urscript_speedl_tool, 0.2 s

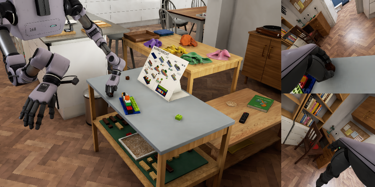R -349 528 792, -16 96 -25, -18 -27 -95, 96, tips 15 -12 123, 26 105 124, 5 106 125, -16 106 122, -40 102 103. L -202 846 1621, 0 100 0, 42 0 91, 24, tips 15 -27 124, 22 -66 125, 5 -66 125, -12 -42 57, -27 -39 53. Base. Camera 869, 0 46 89, 100 -1 0

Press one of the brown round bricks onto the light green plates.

speedl(in_tool([0.000, 0.000, 0.000, 0.00, 0.00, 0.00]), a=5) # right
rq_move(0) # right
set_thumb([0.000, 0.000, 0.000]) # right
set_index([0.000, 0.000, 0.000]) # right
set_middle([0.000, 0.000, 0.000]) # right
set_ring([0.000, 0.000, 0.000]) # right
set_little([0.000, 0.000, 0.000]) # right
speedl(in_tool([0.000, 0.002, -0.107, 0.00, 0.00, 0.00]), a=5) # left
rq_move(231) # left
set_thumb([0.000, 0.000, 0.000]) # left
set_index([0.000, 0.000, 0.000]) # left
set_middle([0.000, 0.000, 0.000]) # left
set_ring([-0.001, -0.005, -0.003]) # left
set_little([0.000, 0.000, 0.000]) # left
set_base([0.000, 0.000, 0.00])
